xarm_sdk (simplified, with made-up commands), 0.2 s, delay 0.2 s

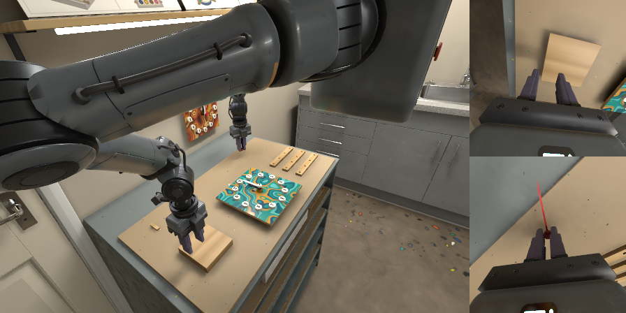R 543 -229 55, 0 0 -100, -49 -87 0, 15. L 292 337 103, 0 0 -100, 2 -100 0, 36. Base. Camera -86 584 633, 55 -66 -52, -79 -61 -7
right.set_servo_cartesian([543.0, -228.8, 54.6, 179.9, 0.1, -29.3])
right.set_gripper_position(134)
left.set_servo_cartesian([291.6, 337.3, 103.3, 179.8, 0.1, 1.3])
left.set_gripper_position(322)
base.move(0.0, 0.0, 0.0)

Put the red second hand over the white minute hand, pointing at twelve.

right.set_servo_cartesian([462.9, -157.5, 74.1, 179.9, 0.1, -24.6])
right.set_gripper_position(0)
left.set_servo_cartesian([290.9, 337.8, 103.3, 179.8, 0.1, 1.3])
base.move(0.0, 0.1, 0.0)
